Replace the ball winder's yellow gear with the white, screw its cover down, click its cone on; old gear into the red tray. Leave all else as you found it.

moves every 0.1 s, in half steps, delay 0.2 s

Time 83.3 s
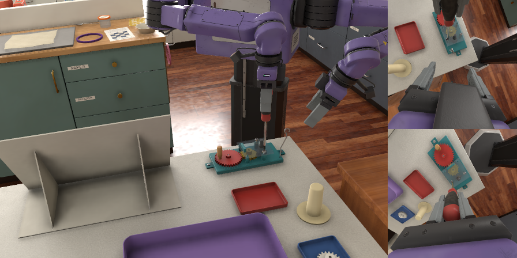C532 R542636489500600500541500591030e472575534 L573644487453587515530500595080e663591533

R500498500500662500500e521444513
R500498500498662500500
R500498500498662500500e527448516
R500498500498662500500
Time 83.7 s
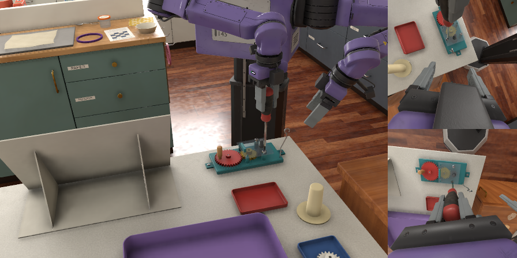C532 R542636489500600500596500529030e475566536 L573644487453587515530500595080e663591533

R500498498500662500500e533450520
R500498498500662500500
R498498498500656500500e537456520
R498500500500616500500
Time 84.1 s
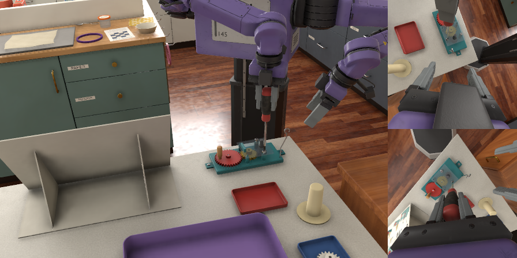C532 R543636489499600500584501446030e480558539 L572644487453587515530500595080e663591533

R498502500
R500510500498528500500
R500514500
R500514500
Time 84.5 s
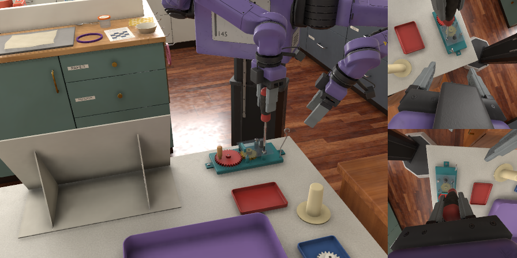C532 R542637489500600501540501408030e484554541 L573644487453587515530500595080e663591533

R500510500500492500500
R500506500500452500500
R500506500500406500500e473532484
R500506500502366500500
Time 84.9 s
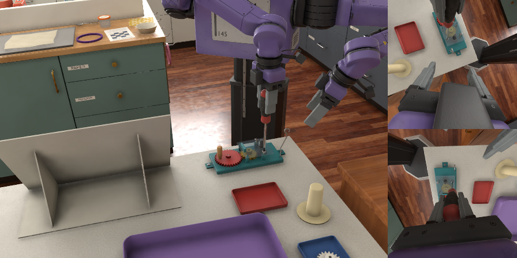C532 R543638489500600500539500408030e484554541 L573644487453587515530500595080e663591533

R498506500502346500500e457554477
R498506500502338498500
R498506500502336498500e461562477
R498506500502336498500
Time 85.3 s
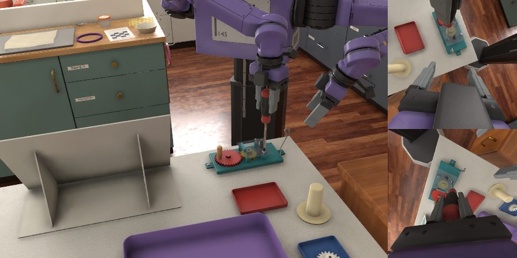C532 R543638489499600500587501450030e479561538 L573644487453587515530500595080e663591533

R500506500502336498500e467566482
R500506500502336498500
R500506502502334498500e473568486
R500506502502334498500
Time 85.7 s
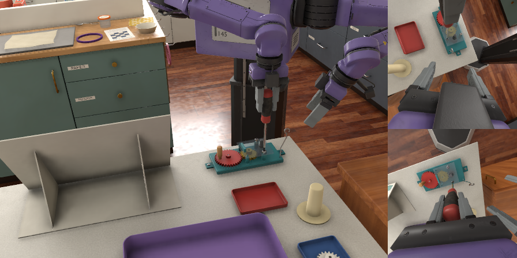C532 R542638489499600499595501532030e474569536 L572644487453587515530500595080e663591533

R500506502502334498500e483568489
R500506502502336498500
R500506500504336498500e488570493
R500506500504336498500
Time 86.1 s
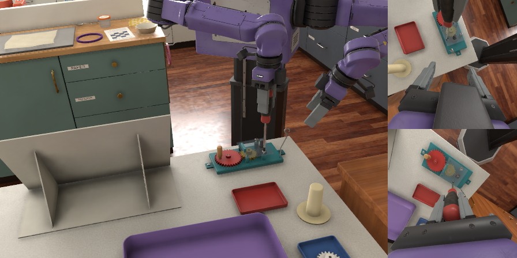C532 R542638489499600498537502593030e471578534 L572644487453587515530500595080e663591533

R500506500504334500500e496570496
R500506502504334500500
R500506502502334500500e502568500
R498506502502336500500
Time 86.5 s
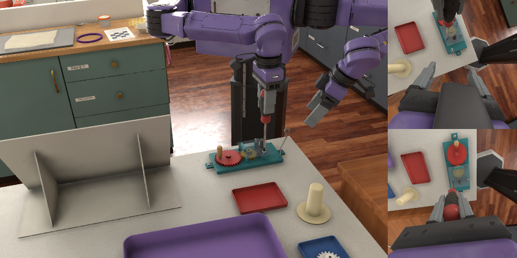C532 R542638489500600499454501589030e471587533 L573644487453587515530500595080e663591533

R498506502504336500500e510566503
R498506502504336500500
R498506500504342500500e516560505
R498506500504382500500
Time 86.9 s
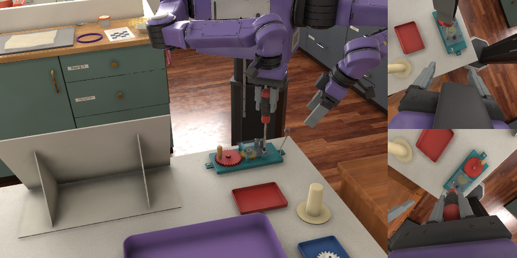C532 R542638489500600499403501524030e472595533 L573644487453587515530500595080e663591533

hold
R498506502502468500500
hold
hold
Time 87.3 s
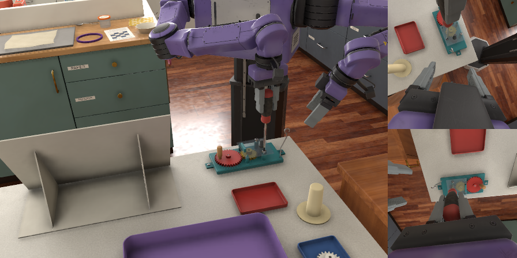C532 R542638489501600500406500465030e473600534 L573644487453587515530500595080e663591533

hold
R498498502
R498490502
R498488502
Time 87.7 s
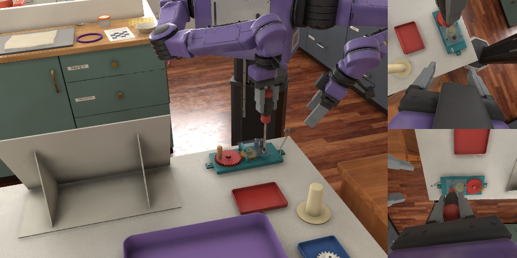C532 R542638489501600499407500462030e473600534 L573644487453587515530500595080e663591533

R498488502502508500500
R500494502500548500500e496480498
R500498500500594500500
R500498500500634500500e488456497
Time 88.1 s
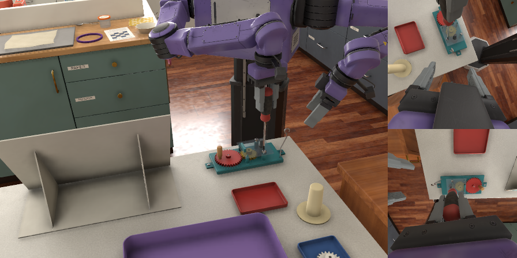C532 R542636489501600500406501467030e473599534 L572644487453587515530500595080e663591533

R498498500500652500500
R498498500500660500500e488450499
R498498502500662500500
R500498502500662500500e498446500
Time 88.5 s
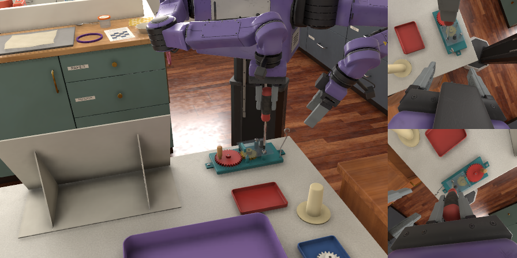C532 R542636489500600500407500538030e471591533 L573644487453587515530500595080e663591533

R500498502500662500500
R500500502500662500500e504444502
R500500500500662500500
R500500500500664500500e508446507
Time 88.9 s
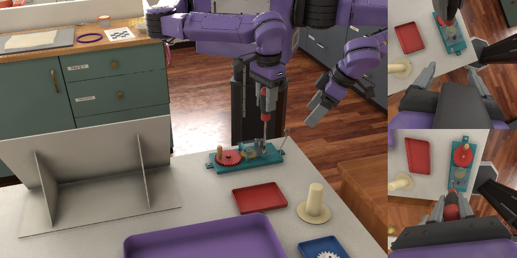C532 R542636489500600500468500595030e471582533 L573644487453587515530500595080e663591533

R500498500500664500500
R500498500500662500500e513446509
R500498500500662500500
R500498500500662500500e521442513
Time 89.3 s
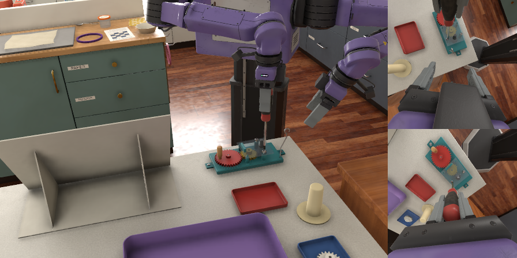C532 R542636489500600500551500586030e472573535 L572644487453587515530500595080e663591533

R500498500500662500500
R500498500498662500500e527444516
R500498500498662500500
R500498500498664500500e531448518
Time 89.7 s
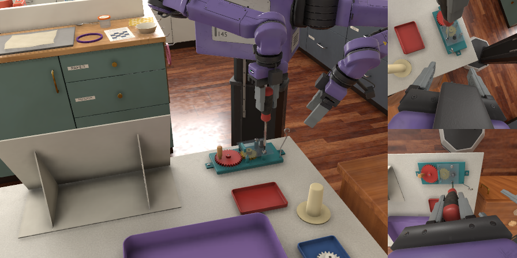C532 R543636489500600500598500518030e476564537 L572644487453587515530500595080e663591533

R500498498500664500500
R500498498500662500500e539452523
R498498498500654500500e529468516
R500500500500614500500
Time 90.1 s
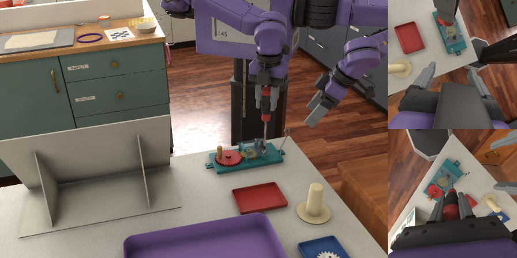C532 R543636489499600500578501437030e481556540 L572644487453587515530500595080e663591533

R500502500500568500500
R500508500e500504498
R500514500
R500514500
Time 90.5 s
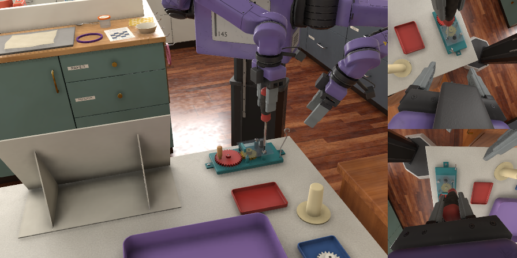C532 R543637489500600501539501408030e483554541 L572644487453587515530500595080e663591533

R500510500498492500500
R500506502500452500500
R500506502500406500500e473530486
R500506500500366500500
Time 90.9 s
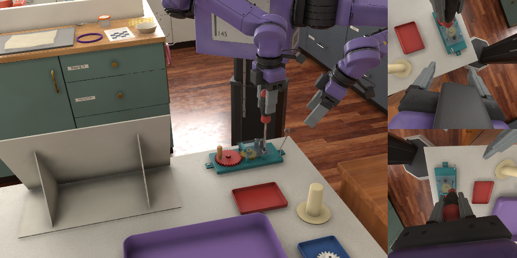C532 R543638489499600500542500409030e483555541 L573644487453587515530500595080e663591533

R498506500502346500500e459556477
R498506500502338498500
R498506500502336498500e463562480
R498506500502336498500
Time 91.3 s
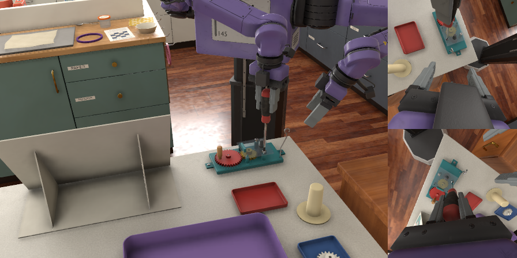C532 R543638489499600500592501460030e478561538 L573644487453587515530500595080e663591533

R500506500502336498500e469566484
R500506500502336498500
R500506500502336498500
R500506502502336498500
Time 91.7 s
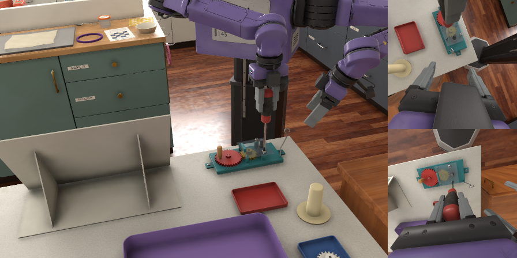C532 R542638489499600499591501542030e474570535 L573644487453587515530500595080e663591533

R500506502502334498500e483558491
R500506502502334498500
R500506502504334500500e488568493
R500506500504336500500
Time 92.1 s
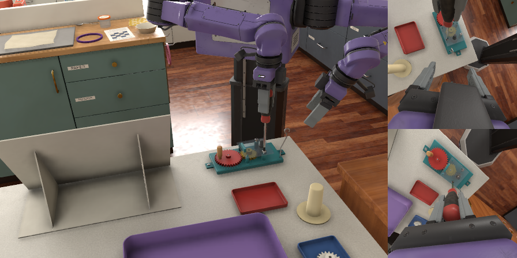C532 R542637489499600498527502596030e471577534 L572644487453587515530500595080e663591533

R500506502504336500500e496572496
R498506502504336500500
R498506502504334500500e502568500
R498506502504334500500
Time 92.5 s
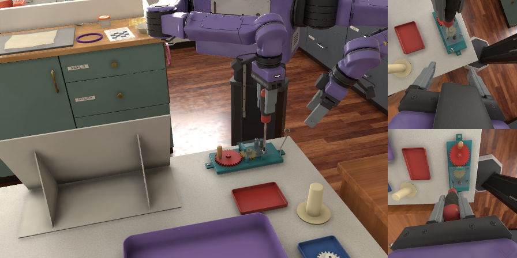C532 R542637489500600498445501584030e471587533 L573644487453587515530500595080e663591533

R498506500504334500500e510564503
R500506500504336500500
R500506500504344500500e518554503
R498506502502382500500
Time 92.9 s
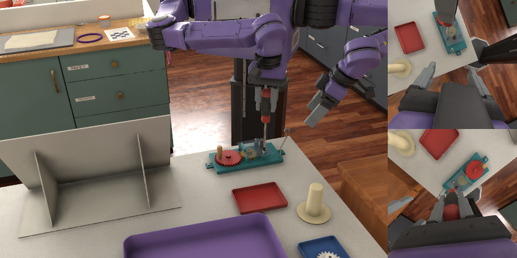C532 R542637489500600499401500513030e472595533 L573644487453587515530500595080e663591533

hold
hold
hold
hold
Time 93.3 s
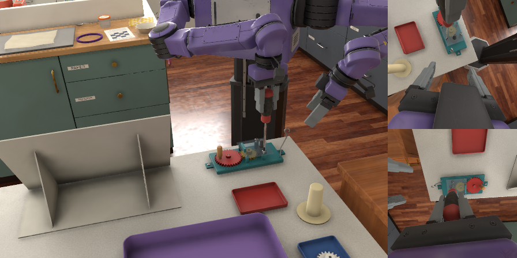C532 R542637489501600499407500464030e473600534 L573644487453587515530500595080e663591533

hold
R500498500
R500490500
R500488500
R498488502502506500500
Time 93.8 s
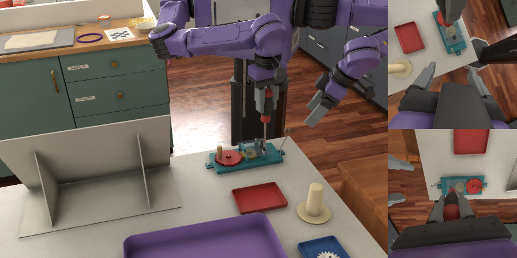C532 R542637489501600500407501463030e473600534 L573644487453587515530500595080e663591533

R498494502500546500500e496484498
R498498502500594500500
R498498502500634500500e488458497
R500498500500652500500
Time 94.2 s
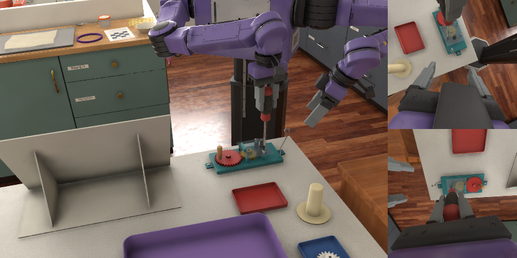C532 R542636489501600500402501479030e473597533 L573644487453587515530500595080e663591533

R500498500500660500500e490450499
R500498502500662500500
R500500502500662500500e496444502
R498498502500662500500
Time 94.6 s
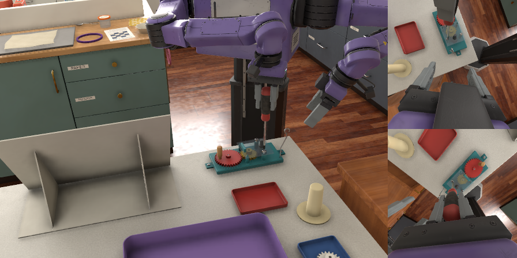C532 R542636489501600500418501557030e471589533 L573644487453587515530500595080e663591533

R500500502500662500500e502442504
R500498500500662500500
R500498500500662500500e510444507
R500498500500662500500
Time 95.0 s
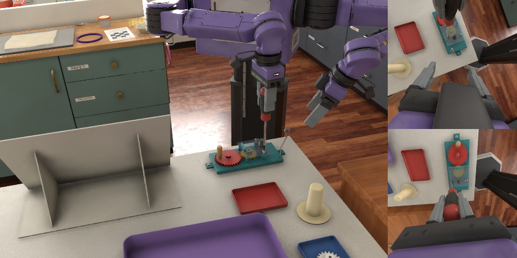C532 R542636489500600500489500599030e471580534 L572644487453587515530500595080e663591533

R500498500500664500500e513444511
R500498500500664500500
R500498500500662500500e519446513
R500498500498662500500
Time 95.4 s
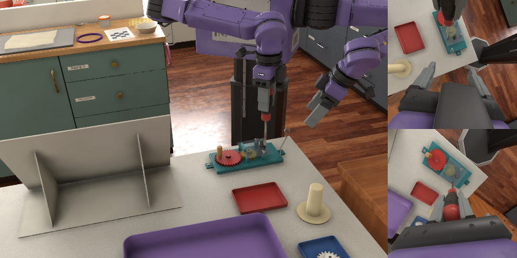C532 R542636489500600500568500573030e473571535 L573644487453587515530500595080e663591533

R500498500498662500500e525446516
R500498500498662500500
R500498498500662500500e533450520
R500500498500662500500
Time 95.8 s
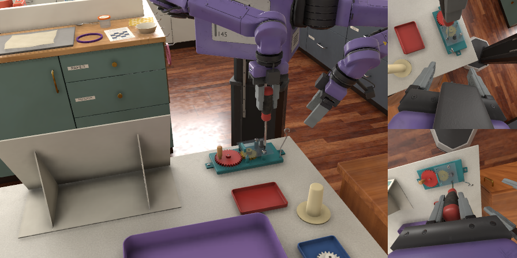C532 R543636489499600500600501497030e477562538 L573644487453587515530500595080e663591533

R500500498500664500500e539454523
R498498498498656500500e527466518
R498498500498616500500
R498502500
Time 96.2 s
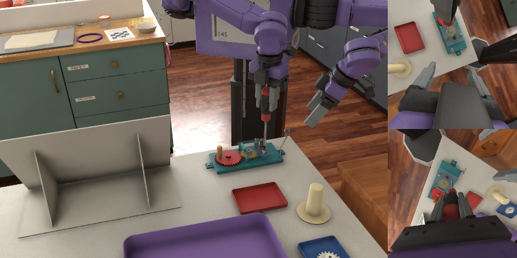C532 R543636489499600501563501422030e483555541 L573644487453587515530500595080e663591533

R500508500500528500500
R500516500
R500514500
R500510500500492500500e492510493
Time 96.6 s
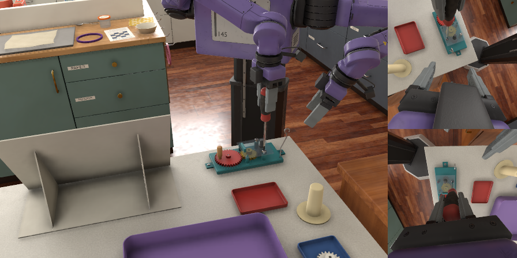C532 R543637489500600500538500407030e484554542 L572644487453587515530500595080e663591533

R498506500500452500500e481520489
R498506500500406500500
R498506500500366500500e463544480
R498506500502346500500
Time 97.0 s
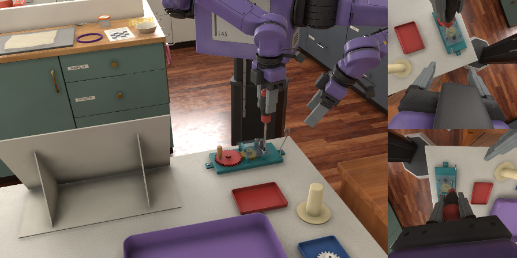C532 R543637489499600500553500415030e482556540 L573644487453587515530500595080e663591533

R500506500502338500500e461560477
R500506500502336500500
R498506500502336498500e465564480
R498506500502336498500
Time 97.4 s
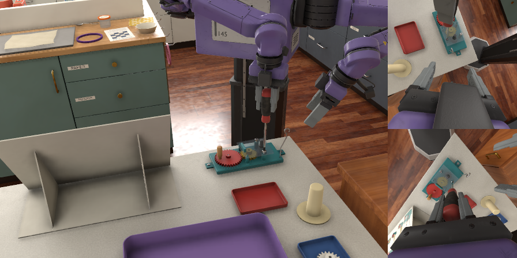C532 R543637489499600500598501480030e477563537 L573644487453587515530500595080e663591533

R498506500502336498500
R498506500502334498500e477556488
R500506502502334498500
R500506502502334498500e483564489
